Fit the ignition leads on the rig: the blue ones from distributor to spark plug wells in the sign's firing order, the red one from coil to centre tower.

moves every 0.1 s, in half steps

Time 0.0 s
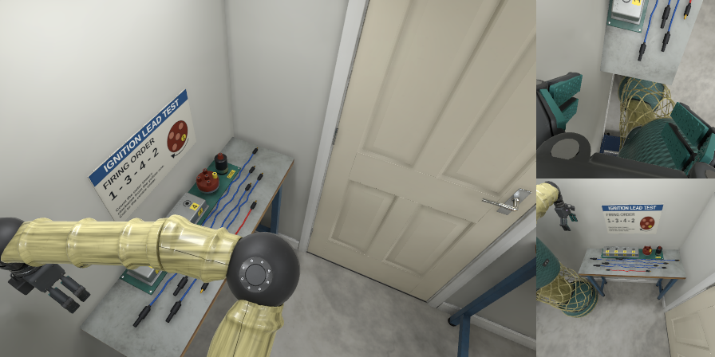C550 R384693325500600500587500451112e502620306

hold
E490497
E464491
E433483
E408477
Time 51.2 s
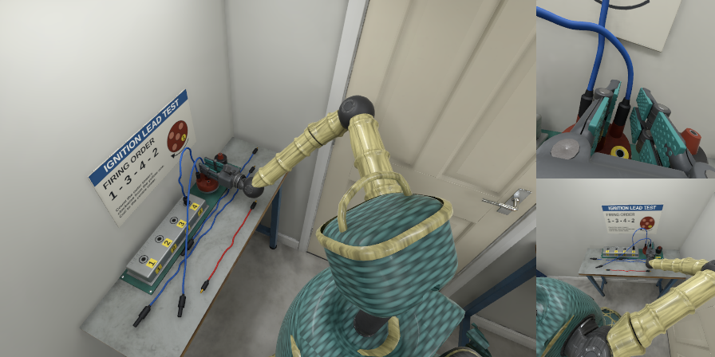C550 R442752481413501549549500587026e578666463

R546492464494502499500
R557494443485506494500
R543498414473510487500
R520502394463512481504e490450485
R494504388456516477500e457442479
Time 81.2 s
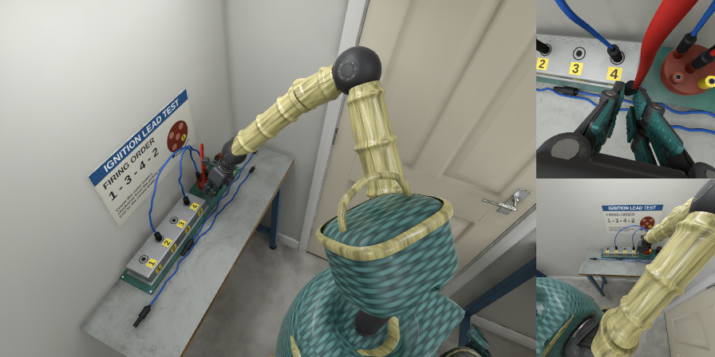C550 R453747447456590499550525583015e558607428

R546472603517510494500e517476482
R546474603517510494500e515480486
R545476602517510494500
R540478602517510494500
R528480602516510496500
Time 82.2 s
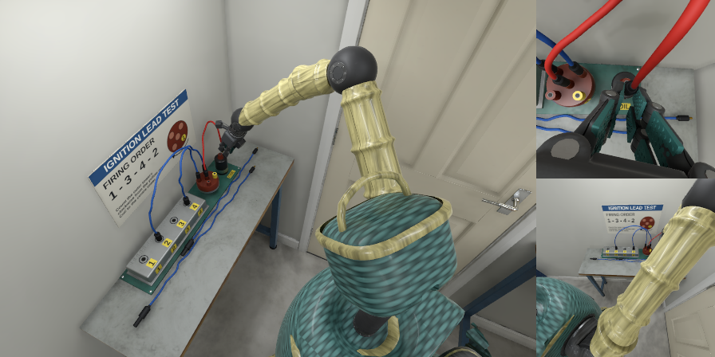C550 R462740494465590528563501578015e553607426

R484506512
R492502507
R497502501
hold
hold
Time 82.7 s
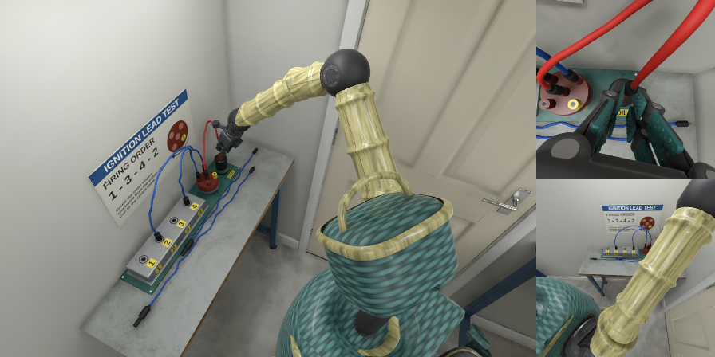C550 R460741496465589528563500578015e550608426

hold
hold
R500504500
R498508499501498498500
R498510499
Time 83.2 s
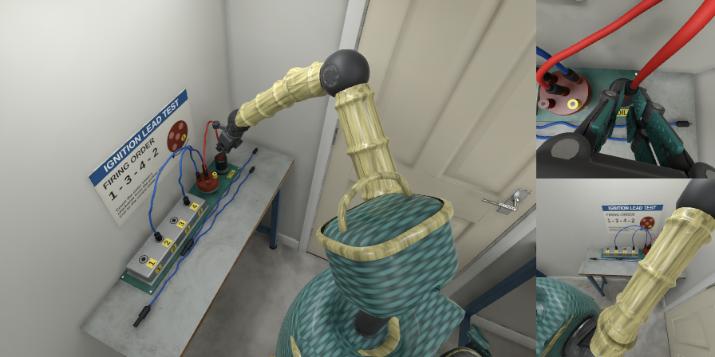C550 R460742496465589528562500578015e550609426

R498510499501498498500
R498508499501498498500
R500508500501498498500
R500510500
R498510499
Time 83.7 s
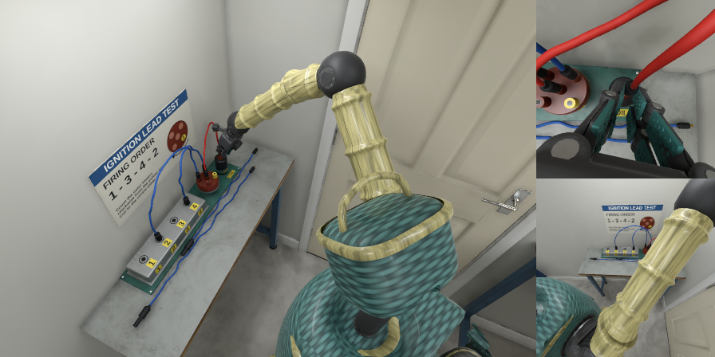C550 R460745496466590528561498579015e548610427

R498510499
R500510500
R500508500
hold
hold
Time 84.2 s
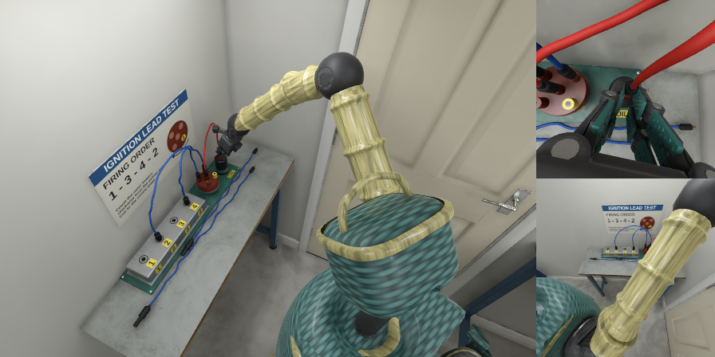C550 R459747496465589529561498579015e547611427

hold
R500506500
R500512500
R500522500498500496500
R500530500496500495500
R500536500496500495500
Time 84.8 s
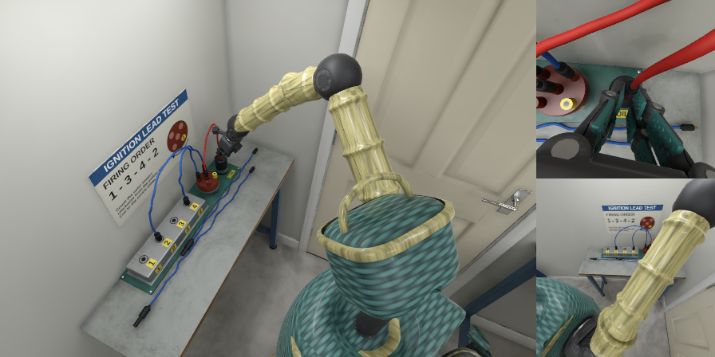C550 R459749496466590528561498579015e547613428

R500536500494500494500
R500538500
R500534500
R500520500497500494500
R500504500498500496500
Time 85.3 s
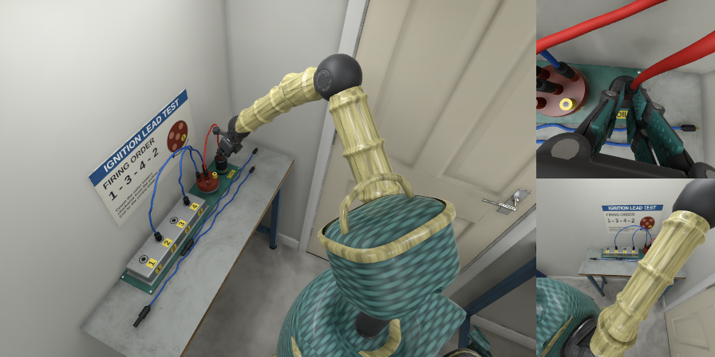C550 R460749496465589529561498579015e546612428

R498496499
R498492499
hold
R498492499502500501500
hold
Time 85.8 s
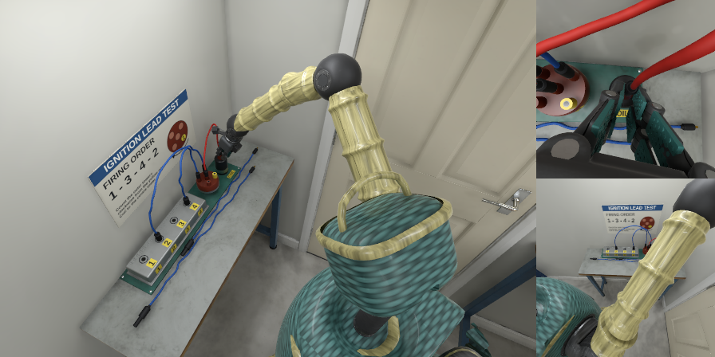C550 R459749496467590528561498579015e547612428

hold
R501498498500500500500
hold
hold
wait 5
R500498500500500500511
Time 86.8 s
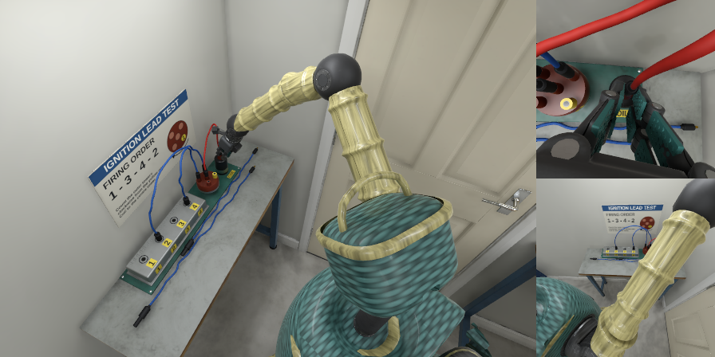C550 R459749496467590528561498579015e547612428

hold
hold
hold
hold
hold
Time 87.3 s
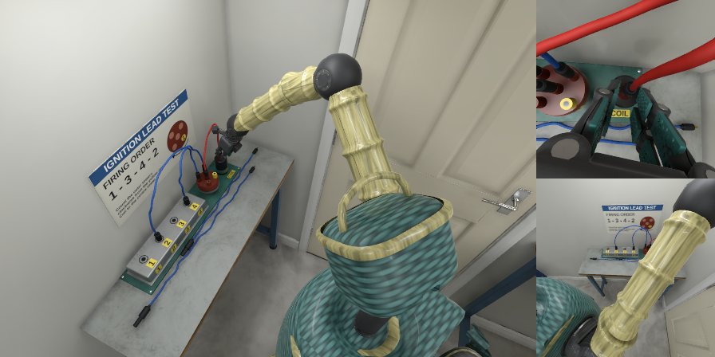C550 R459748496467590528561498579026e547612428

R510496490502500501500
R523494481
R545494471501494498500
R563496472502486492500
R562504492504472486500
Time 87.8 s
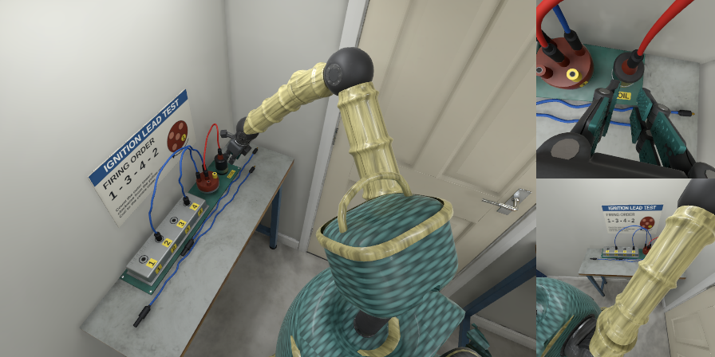C550 R470747491467591527555495584026e552607425

R549510515507460481500
R537514531506454478500
R526512538506454478500
R519510539505454480500
R517512538503452479500
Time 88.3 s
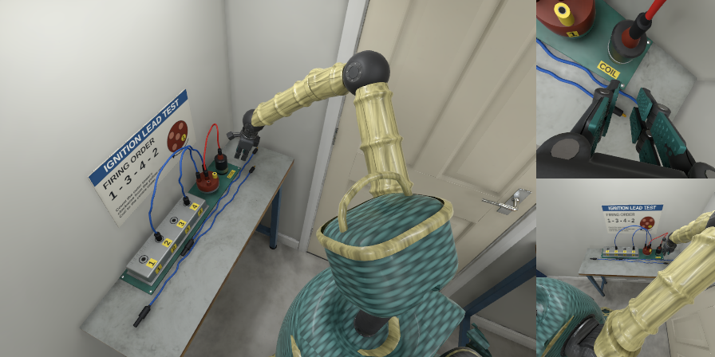C550 R479751500476595519511483598026e567615437

R516512540502452480500
R516512540504452481500
R516512540503452483500
R515510539500452484500
R517512538500452484500
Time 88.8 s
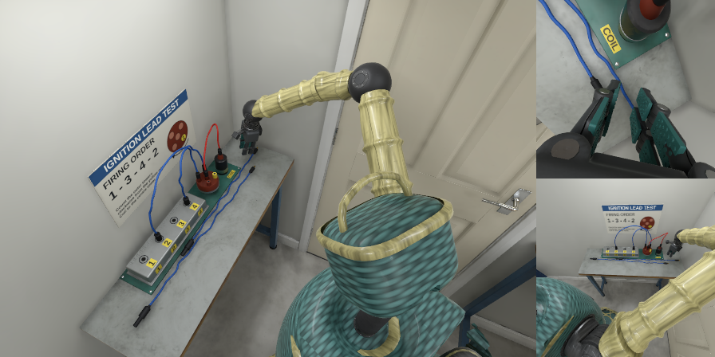C550 R484754511485598512463484591026e576630448

R516512540500452484500e515552530
R515512539497450485500e509554528
R516516537496450486500e504552525
R512520535495452488500
R511522532495452488500
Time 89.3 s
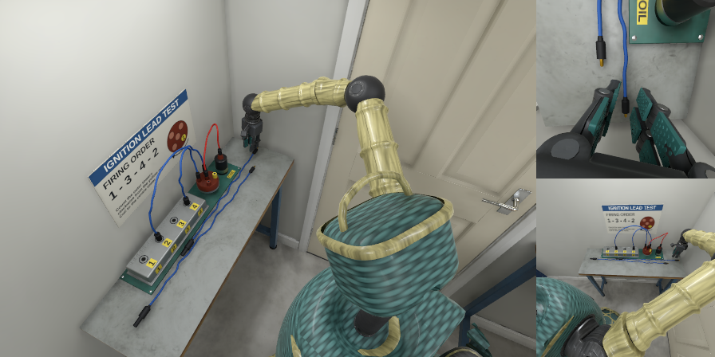C550 R488759522495600504424494564026e577644456

R509528528496458491500
R508534523495464493500
R503542511497474494500
R498544503499484497500
R496534500
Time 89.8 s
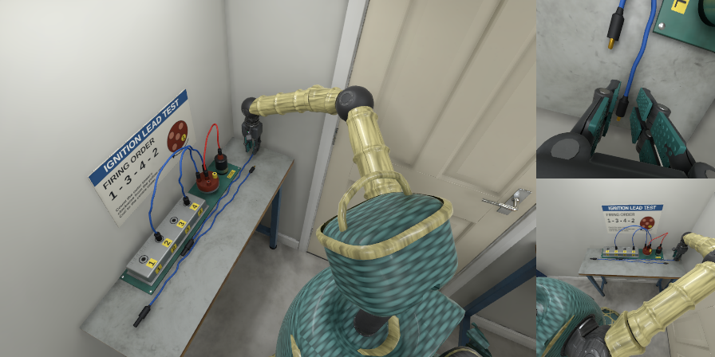C550 R489769526500600500409500542026e573655459

R497518498
R498506496
hold
hold
hold
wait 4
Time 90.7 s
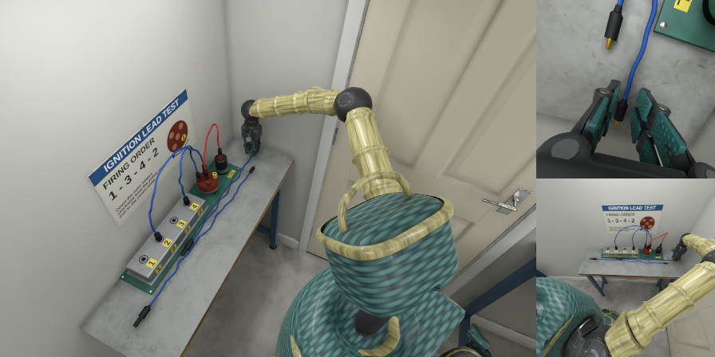C550 R489771526500600500409500543026e572657460

R502502501
R502508504
R503520506500498500500
R503528506
R502528504
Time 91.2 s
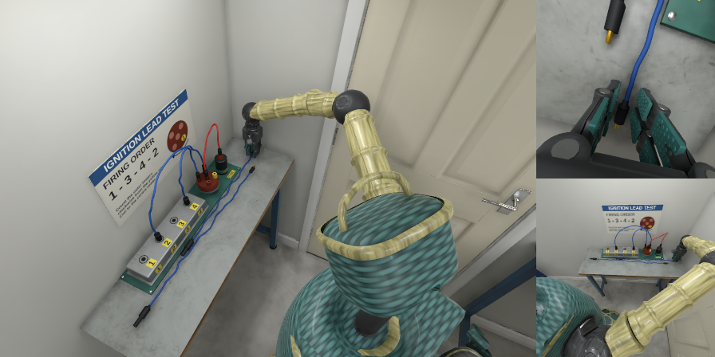C550 R490776527500600500409500542026e572660460

R499522502
R498514499
R499508497
R501506498500500500474
hold
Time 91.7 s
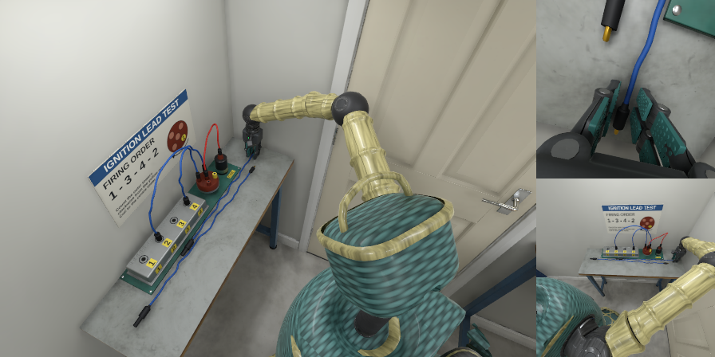C550 R489778527499600500409499542022e571662461

hold
hold
hold
hold
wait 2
R501488498e507496500
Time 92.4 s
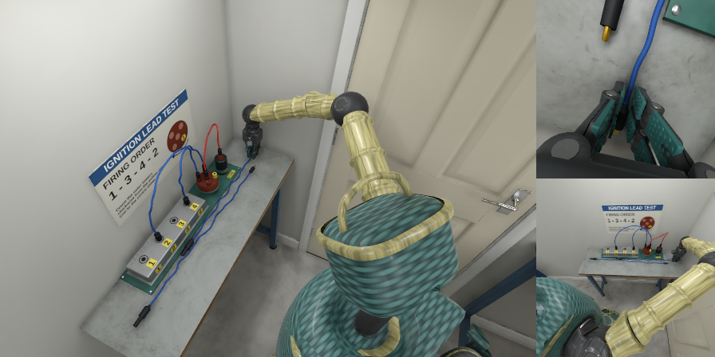C550 R489778527500600500409500542014e571662461

R501470498502504501500e514480496
R497442494509512508500e527450490
R493422484517522515500e541424482
R488424470519530523500e546414476
R481440457520536530500e540412470
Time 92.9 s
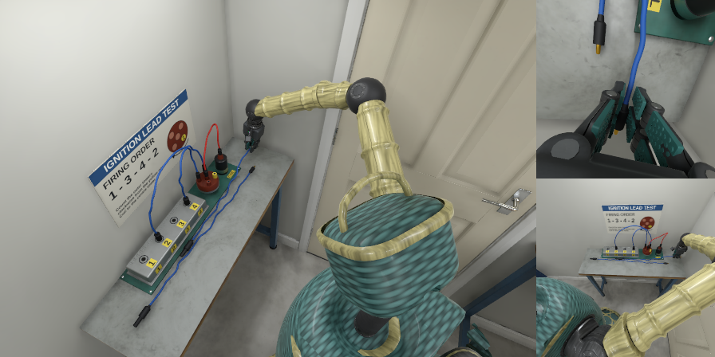C550 R488762523487598514420481557014e579647457

R476456446515538534500e531418467
R473466438510536538500e517422463
R474474437504534541500e508430463
R474476434498530543500e495432460
R474478434492526546500e489442463
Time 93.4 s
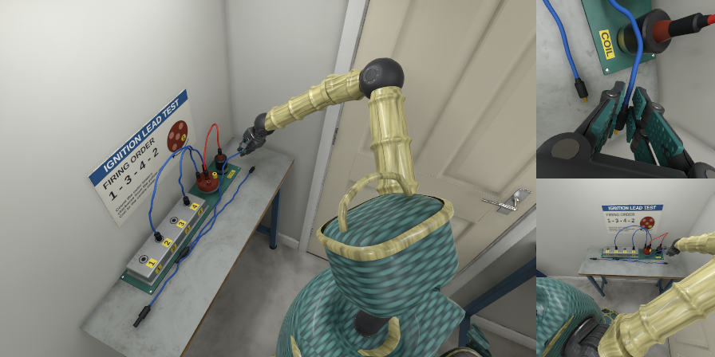C550 R480754506458586528455454577014e582625446

R473480436486522548500e482448464
R472480433483518548500e492466474
R472478433482516550500e510484490
R469476422477514556500e532500505
R472476426476512553500e545520519
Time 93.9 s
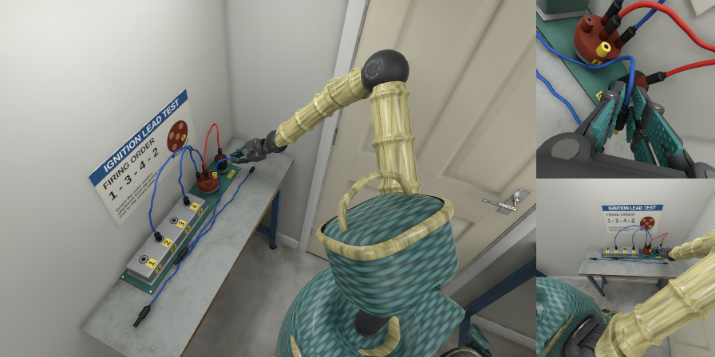C550 R473748487427564525491456589014e580616440

R471478427478510550500e551534527
R470478425480512551500e540540530
R466476423480516551500
R465476424482518550500
R461480431484522547500
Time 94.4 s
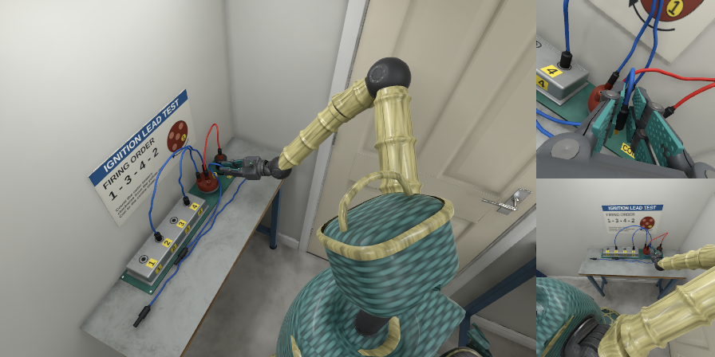C550 R465741467409530529522476595014e586624447

R456486444487526543500
R450496466490524538500
R448506486492522534500
R450512506493518528500
R456514516494514522500
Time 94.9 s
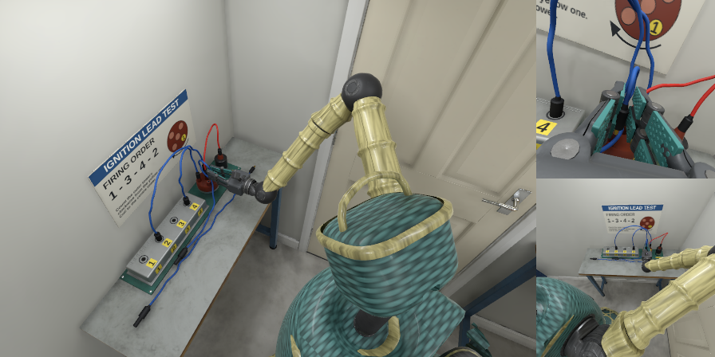C550 R453741462411506545545495589014e574641454

R469510514496508514500
R481506510499504509500
R491502504500502504500
hold
hold
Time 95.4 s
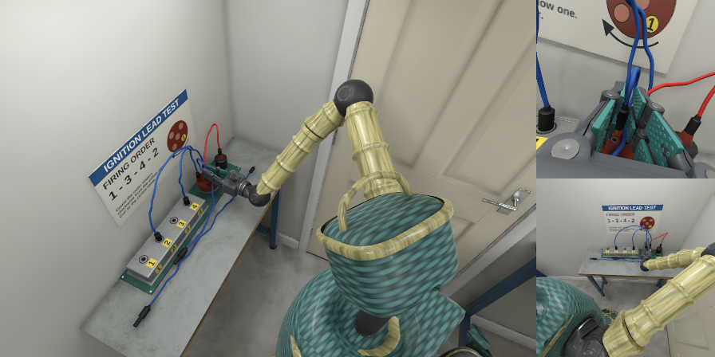C550 R449743464413500549549500587014e570648456

R497504501
R496508502
R496510502
R498508503
R499508502
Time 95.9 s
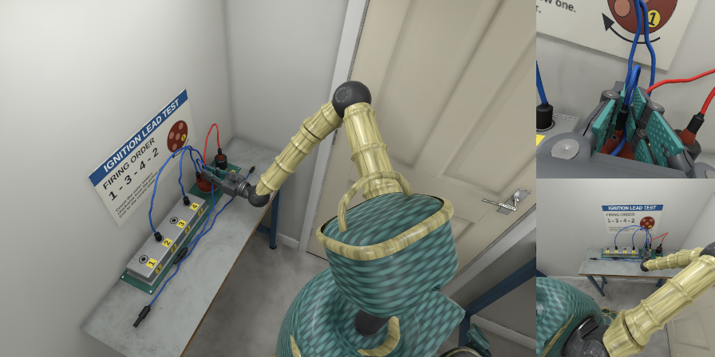C550 R448745465413500549549500587014e569649457

R500510500
R500512500
R498514499
R498516499
R500518500
